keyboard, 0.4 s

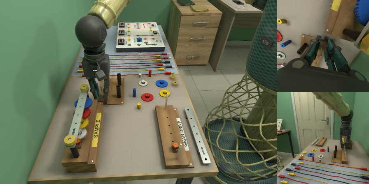R -133 441 509, 0 100 -1, -100 0 -5, 22. Camera 499, 0 65 76, 100 -1 0

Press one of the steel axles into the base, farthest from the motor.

> x22
